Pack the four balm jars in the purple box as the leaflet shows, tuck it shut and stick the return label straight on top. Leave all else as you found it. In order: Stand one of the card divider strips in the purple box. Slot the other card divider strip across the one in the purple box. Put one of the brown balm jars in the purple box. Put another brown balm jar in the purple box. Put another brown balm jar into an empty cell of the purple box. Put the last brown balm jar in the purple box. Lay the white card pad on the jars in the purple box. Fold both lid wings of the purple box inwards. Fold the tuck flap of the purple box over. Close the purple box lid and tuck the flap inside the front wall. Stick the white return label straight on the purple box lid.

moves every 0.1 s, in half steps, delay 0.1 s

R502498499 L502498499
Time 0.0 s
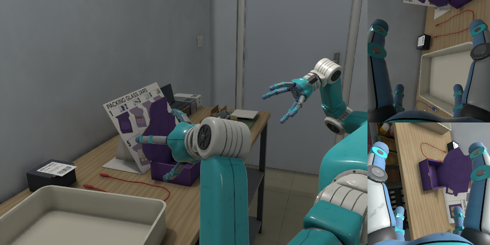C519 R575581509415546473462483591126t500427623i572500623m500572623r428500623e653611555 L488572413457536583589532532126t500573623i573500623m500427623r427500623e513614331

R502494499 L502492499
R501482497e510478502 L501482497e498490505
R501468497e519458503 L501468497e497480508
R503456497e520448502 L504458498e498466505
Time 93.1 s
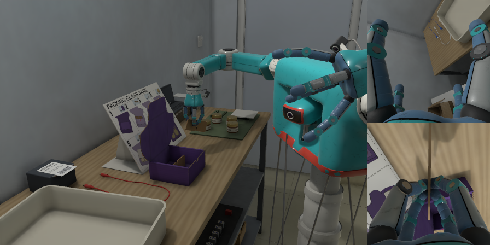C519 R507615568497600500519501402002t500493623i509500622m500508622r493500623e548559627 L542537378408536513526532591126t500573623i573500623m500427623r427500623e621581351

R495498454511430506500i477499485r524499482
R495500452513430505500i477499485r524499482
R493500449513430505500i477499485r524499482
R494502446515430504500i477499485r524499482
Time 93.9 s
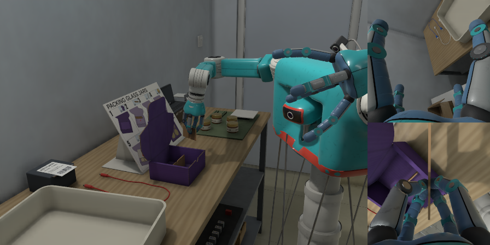C519 R503616545484598511594519473002t500493623i508500622m500508622r493500623e530565607 L542537378408536513526532591126t500573623i573500623m500427623r427500623e621581351

R486510428518432505500i478498485r524498482e462496433
R483510427516436506500i478498485r524498482e466502427
R485512435513446505500i478498485r524498482
R489508448511460504500i478498485r524498482
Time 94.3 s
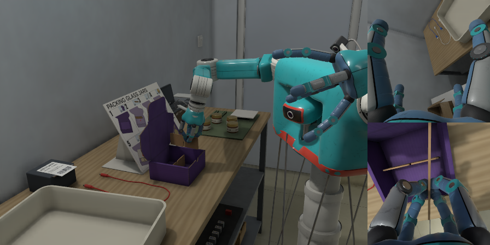C519 R499619529475596513595522524002t500493623i508500623m500508622r493500623e522565593 L542537377408536513526532591126t500573623i573500623m500427623r427500623e621581351

R494504472506480504500i478498485r524498482
R499498492501494502500i478498485r524498482
Ri478498485r524498482
Ri478498485r524498482
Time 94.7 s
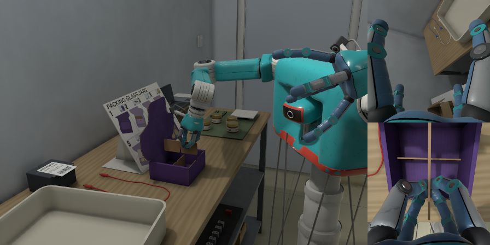C519 R498620524471595513590522537002t500493623i508500623m500508622r493500623e521565589 L542537378408536513526532591126t500573623i573500623m500427623r427500623e621581351

Ri478498485r524498482
Ri478498485r524498482
R497502503500502500500i478498485r524498482
R487510506i478498485r524498482
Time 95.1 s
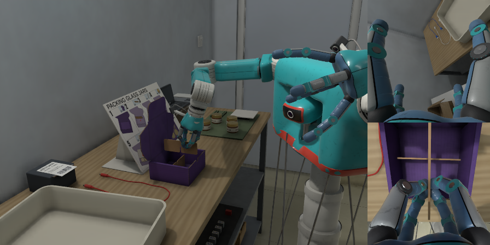C519 R498620524471595512590522537002t500493623i508500623m500508622r493500623e521565589 L542537378408536513526532591126t500573623i573500623m500427623r427500623e621581351

R481516506498502501500i478498485r524498482
R485518506498504501500i478498485r524498482
R492516506i478498485r524498482
R496516502i478498485r524498482
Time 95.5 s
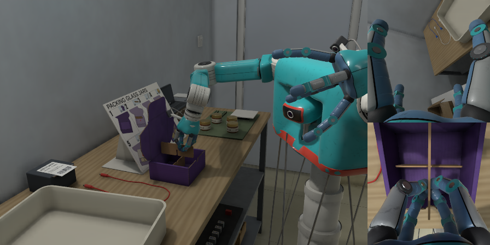C519 R494625526472595512591523535002t500493623i508500623m500508622r493500623e522567590 L542537378408536513526532591126t500573623i573500623m500427623r427500623e621581351

R500512500i478498485r524498482
R502504499i478498485r524498482
Ri478498485r524498482
Ri478498485r524498482
Ri478497485r524498482
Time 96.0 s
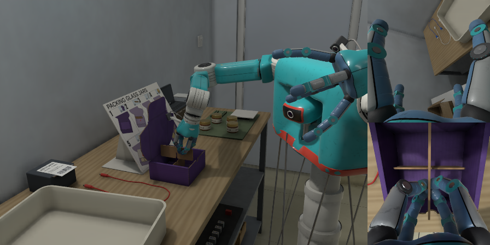C519 R494626525472595512591523535002t500493623i508500623m500508622r493500623e522568590 L542537378408536513526532591126t500573623i573500623m500427623r427500623e621581351

R503502501i478497484r524498481
R503508501i478497484r524497481
R502514499i478497484r524497481
R500514500i478497485r524497482
R501516502i478497485r524497482
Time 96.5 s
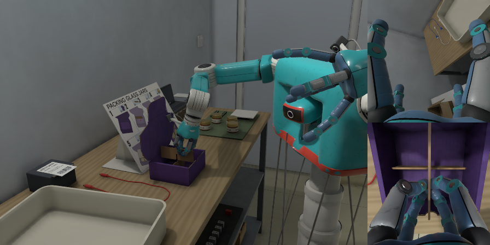C519 R494629525471595512591523535002t500493623i508500622m500508622r493500623e522570589 L542537378408536513526532591126t500573623i573500623m500427623r427500623e621581351

R503518501i478497485r524497482
R502518499i478497484r524497481
R500518500i478497484r524497481
R500520500i478497484r524497481
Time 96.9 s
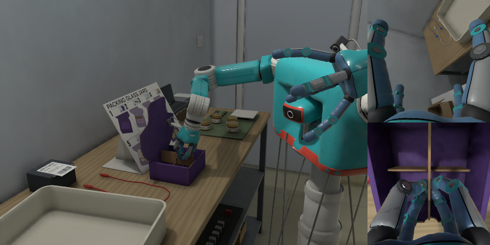C519 R494633525472595512591523535002t500493623i508500622m500508622r493500623e522572589 L542537378408536513526532591126t500573623i573500623m500427623r427500623e621581351

R503522501i478497485r524497482
R503522501i478497485r524497482
R500520500i478497485r524497482
R500514500i478497484r524497481
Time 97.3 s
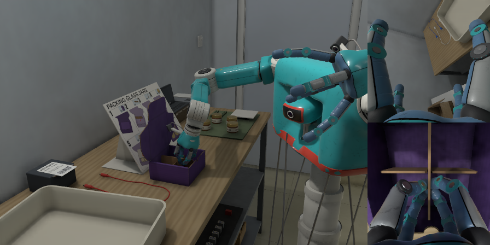C519 R494639526472595512591523535002t500493623i508500622m500508622r493500623e523575589 L542537378408536513526532591126t500573623i573500623m500427623r427500623e621581351

Ri478497484r524497481
Ri478497484r524497481
Ri478497485r524497482
Ri478497485r524497482
Rt500509495i488498493m500488493r513498492
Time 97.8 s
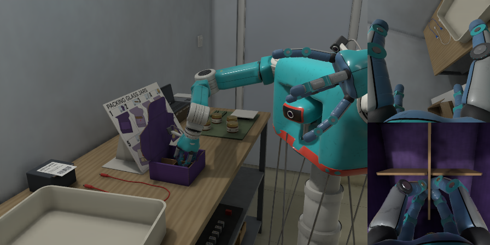C519 R494640526472595512591523535002t500493623i508500622m500508622r493500623e523576589 L542537378408536513526532591126t500573623i573500623m500427623r427500623e621581351

Rt500501500i499500500m500499500r501500500
Rt500499500i501500500m500501500r499500500
Rt500497500i502500500m500502500r498500500
Rt500497499i503500499m500503499r497500499
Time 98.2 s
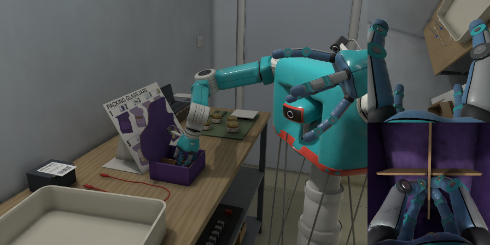C519 R494640526472595512591523535006t500491623i511500623m500510623r491500623e523576589 L542537378408536513526532591126t500573623i573500623m500427623r427500623e621581351

Rt500495499i505500499m500505499r495500499
Rt500495500i505500500m500505500r494500500
Ri503500500r496500500
Ri501500501m500501501
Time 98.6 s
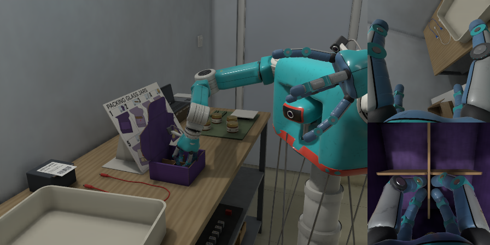C519 R494640526472595512591523535016t500486623i515500623m500515623r486500623e523576589 L542537378408536513526532591126t500573623i573500623m500427623r427500623e621581351

hold
hold
R502476499500498500500t500491500i508500500m500508500r491500500
R502450499t500483500i517500500m500517500r483500501
R500436500t500481500i519500500m500519500r480500501
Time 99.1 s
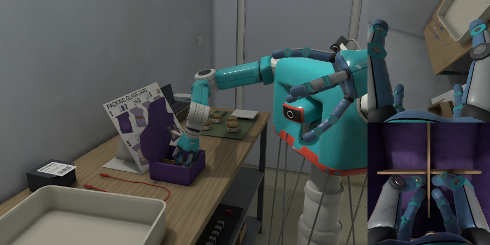C519 R494637525471595512591523535024t500481623i518500623m500518623r482500623e522573589 L542537378408536513526532591126t500573623i573500623m500427623r427500623e621581351

R503430503497502499500
R514418518493514499500i508500500m500508500
R526414539490528498500
R533430566485540496500
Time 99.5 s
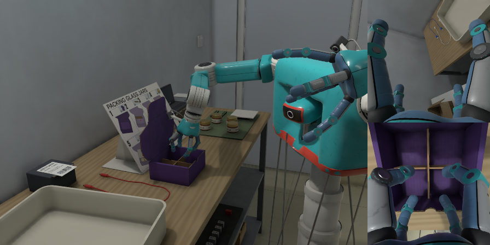C519 R496621528473596511593523528057t500465623i535500623m500535623r465500624e523565595 L541537377408536513526532591126t500573623i573500623m500427623r427500623e621581351

R539452590482548495500
R538470603485550496500
R533482608487548495500
R532492608487544495500
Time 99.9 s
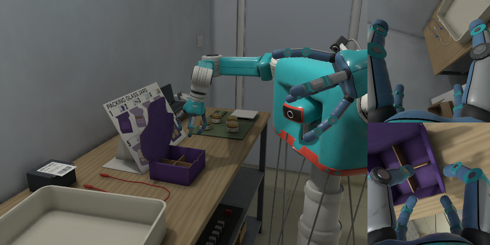C519 R504611548479597508597522491058t500464623i536500623m500535623r464500624e536559616 L542537378408536513526532591126t500573623i573500623m500427623r427500623e621581351

R531498611489542496500
R531500611492540497500
R530502609492538497500
R529504612492534497500
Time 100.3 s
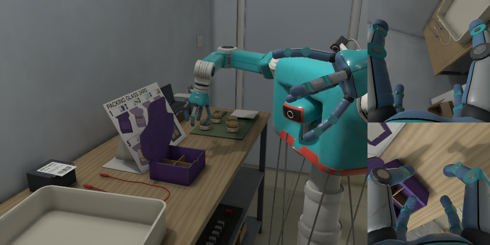C519 R511611572484598506590517459058t500464623i536500623m500535623r464500624e558551633 L542537378408536513526532591126t500573623i573500623m500427623r427500623e621581351

R529506612493532499500
R529508612496532500500
R528508610495530498500
R530508609495528498500
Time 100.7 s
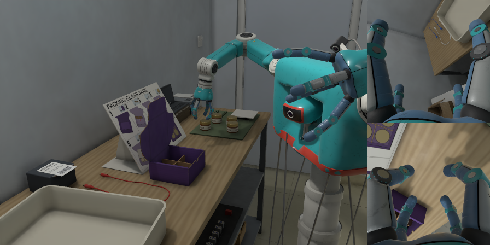C519 R517614596487599505577513437058t500464623i536500623m500535623r464500624e580537639 L542537378408536513526532591126t500573623i573500623m500427623r427500623e621581351

R531510611497526499500
R531510611498526501500e557460491
R532510610498524501500
R532508608498522501500
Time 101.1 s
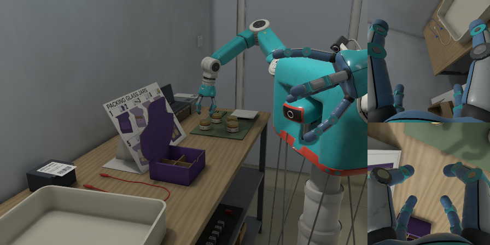C519 R524616621488599504562511423058t500464623i536500623m500535623r464500624e593527637 L542537378408536513526532591126t500573623i573500623m500427623r427500623e621581351

R534508609498522501500
R536508609498522501500
R537508606498520501500
R538508603499520503500
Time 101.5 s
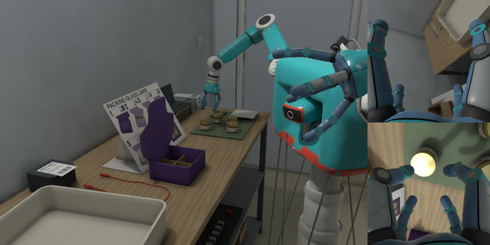C519 R532618645488599504549509413058t500464623i536500623m500535623r464500624e598524635 L542537378408536513526532591126t500573623i573500623m500427623r427500623e621581351

R538506599501518502500
R532502580500514500500
R522500556500510500500
R513500529
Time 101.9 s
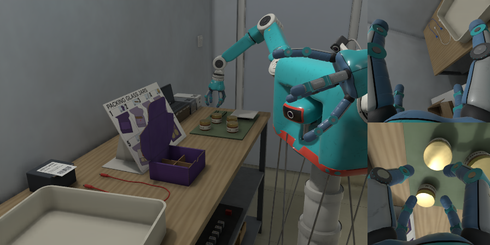C519 R539620664488599505537509408058t500464623i536500623m500535623r464500624e599525635 L542537378408536513526532591126t500573623i573500623m500427623r427500623e621581351

hold
hold
hold
hold
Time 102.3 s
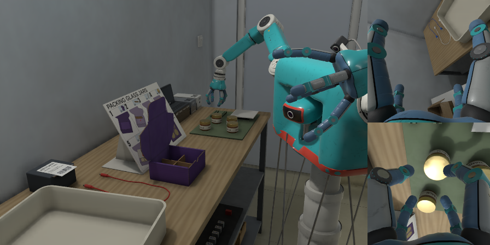C519 R540620666488599505536509407058t500464623i536500623m500535623r464500624e599525635 L542537378408536513526532591126t500573623i573500623m500427623r427500623e621581351

hold
hold
R500500500
hold
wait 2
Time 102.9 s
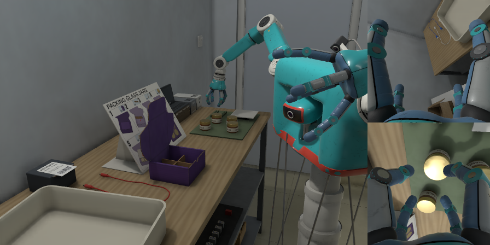C519 R540620666488599505536510407058t500464623i536500623m500535623r464500624e599525636 L542537378408536513526532591126t500573623i573500623m500427623r427500623e621581351

R504518498501502502500t500496500i504500500m500504500r496500500
R506540498
R506548498
R504544498
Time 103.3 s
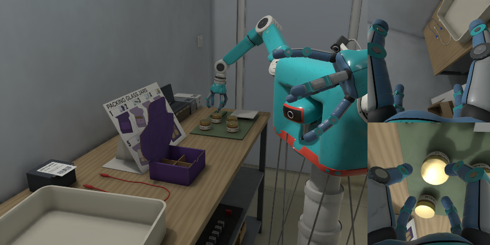C519 R541628666487599506535510407064t500461623i539500623m500539623r461500624e596527637 L542537378408536513526532591126t500573623i573500623m500427623r427500623e621581351

R502536499500502500500
R503530501
R502526499
R500522500
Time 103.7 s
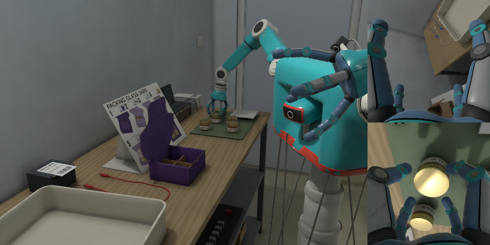C519 R542635665487599506535510407065t500461623i539500623m500539623r460500624e593531638 L542537378408536513526532591126t500573623i573500623m500427623r427500623e621581351

R500514500
hold
hold
hold
hold
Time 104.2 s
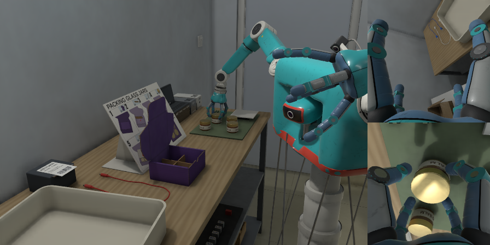C519 R541637665487599506535510407064t500461623i539500623m500539623r461500624e592532638 L542537378408536513526532591126t500573623i573500623m500427623r427500623e621581351

Rt500504500i496500500m500496500r505500500
Rt500505500i495500500m500495500
Rt500505500i495500500m500495500r506500500
Rt500505500i495500500m500495500r506500500
Rt500505500i495500500m500495500r506500500
Rt500505500i499500500m500495500r506500500
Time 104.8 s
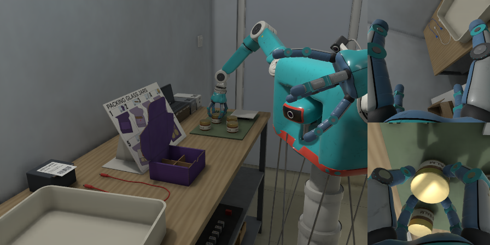C519 R542637665487599506535510407053t500468623i534500624m500534624r468500624e592532638 L542537378408536513526532591126t500573623i573500623m500427623r427500623e621581351

Rt500505500i501500500m500500499r506500500
Rt500503499i494500498m500495498r505500498
Rt500507497i486500496m500488496r511500496
Rt500511496i480500494m500481494r517500493
Rt500512496m500481494r518500493
hold
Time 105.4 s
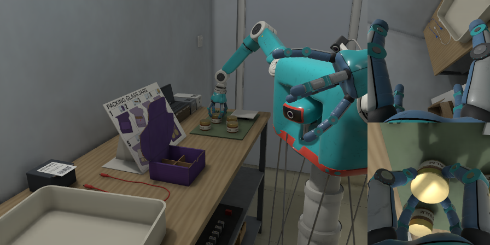C519 R541637665487599506535510407049t500470623i533500623m500532623r471500623e592532638 L542537378408536513526532591126t500573623i573500623m500427623r427500623e621581351

Rr517500494
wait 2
R502476499500498500500
R500452496
R496436486
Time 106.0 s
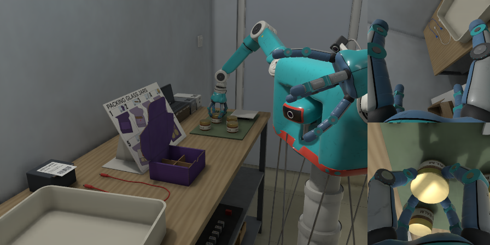C519 R541634666487599506535510407049t500470623i533500623m500532623r471500623e594529638 L542537378408536513526532591126t500573623i573500623m500427623r427500623e621581351

R492430471499500498500
R482430444498500496500
R477434421498500496500
R472448405498500496500
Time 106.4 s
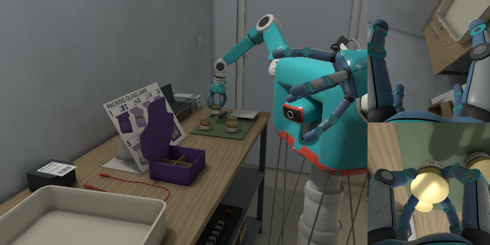C519 R538620656489599505536509407049t500470623i533500623m500532623r471500623e600522634 L542537378408536513526533591126t500573623i573500623m500427623r427500623e621581351

R467462399
R464472396498500496500
R463480394
R463486394
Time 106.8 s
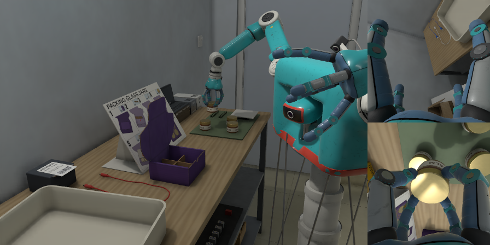C519 R531612634492599505536508407049t500470623i533500623m500532623r471500623e597522634 L542537378408536513526533591126t500573623i573500623m500427623r427500623e621581351

R463488394497500499500
R462492392i482501494m501482495r517501494
R462496392499500498500i482501494m501482495r517501494
R460498393499500498500i482501494m501482495r517501494
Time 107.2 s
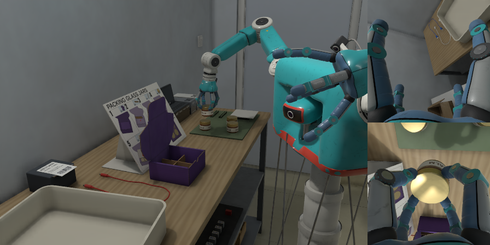C519 R523611611492600505536507407049t500470623i533500623m500532623r471500623e585532638 L542537378408536513526532591126t500573623i573500623m500427623r427500623e621581351

R458498394i482501494m501482494r517501494
R458500394i482501494m501482494r517501494
R458500394i482501494m501482494r517501494e395574474
R457502396i482501494m502482494r517501494e394562457
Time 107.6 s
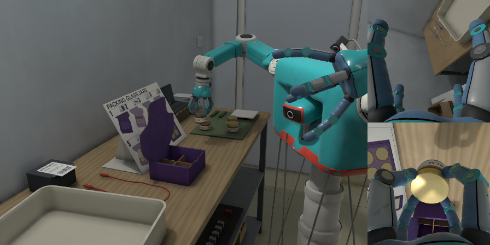C519 R513611587493600505536507407049t500470623i533500623m500532623r471500623e563550636 L542537378408536513526532591126t500573623i573500623m500427623r427500623e621581351

R456504397i482501494m502482494r517501494
R456506397498500501500i482501494m502482494r517501494
R456504397499500503500i482501494m502482494r517501494
R454504398i482501494m502482494r517501494
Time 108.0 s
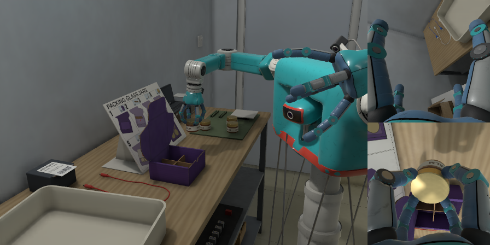C519 R503613565492600505536507407049t500470623i533500623m500532623r471500623e542562622 L542537378408536513526532591126t500573623i573500623m500427623r427500623e621581351

R452506399499500503500i482501494m502482494r517501494
R451506401500500504500i482501494m502482494r517501494
R449506402i482501494m502482494r517501494
R448506405500500504500i482501494m502482494r517501494
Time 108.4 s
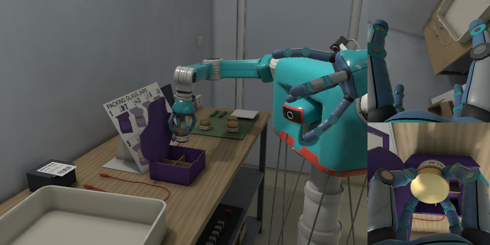C519 R491615543490599505536508407049t500470623i533500623m500532623r471500623e527567602 L542537378408536513526532591126t500573623i573500623m500427623r427500623e621581351

R448506411i482501494m502482494r517501494
R456504430502500504500i482501494m502482494r517501494
R470500450i482501494m502482494r517501494
R485498476499498503500i482501494m502482494r517501494
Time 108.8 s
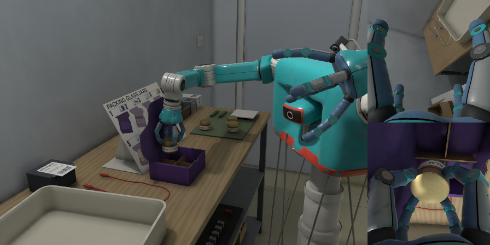C519 R481616525488599506536510407049t500470623i533500623m500532623r471500623e520568584 L541537377408536513526532591126t500573623i573500623m500427623r427500623e621581351

R498498494i482501494m502482494r517501494
Ri482501494m502482494r517501494
Ri482501494m502482494r517501494
Ri482501494m502482494r517501494
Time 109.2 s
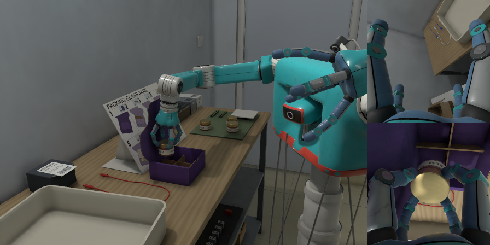C519 R479617523487599505536510407049t500470623i533500623m500532623r471500623e520568584 L542537378408536513526532591126t500573623i573500623m500427623r427500623e621581351

Ri482502494m502482494r517502494
Ri482502494m502482494r517502494
R501494502i482502494m502482494r517502494
Ri482502494m502482494r517502494
Ri482502494m503482494r517502494
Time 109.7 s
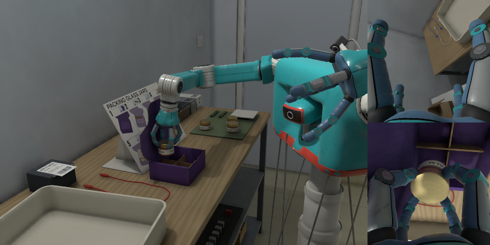C519 R479616523487599505536510407049t500470623i533500623m500532623r471500623e520568584 L542537378408536513526532591126t500573623i573500623m500427623r427500623e621581351

Ri482502494m503482494r517502494
Ri482502494m503482494r516502494
R496508502500502500500i482502494m503482494r516502494
R486528502i482502494m503482494r516502494
R483542501i482502494m503482494r516502494
R491544500i482502494m503482494r516502494
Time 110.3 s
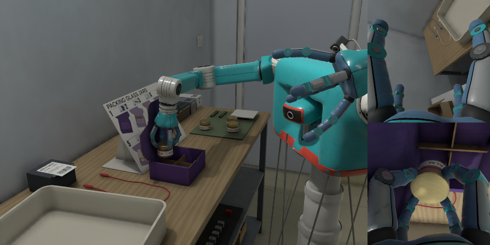C519 R477621523487599505535510407049t500470623i532500623m500532623r471500623e520571583 L542537378408536513526532591126t500573623i573500623m500427623r427500623e621581351

R498544501i482502494m503482494r516502494
R505542502i481502494m503482494r516502494
R508538503i481502494m503482494r516502494
R511534504i481502494m503482494r516502494
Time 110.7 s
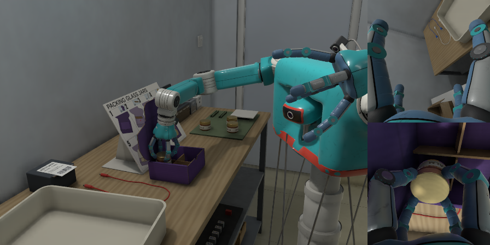C519 R477631524487599505535510407049t500470623i532500623m500532623r471500623e521576583 L542537378408536513526532591126t500573623i573500623m500427623r427500623e621581351

R511528504i481502494m503482494r516502494e503510503
R508522503i481502494m503482494r516502494
R503514503i481502494m503482494r516502494
R503506501i483502495m503482494r516502495
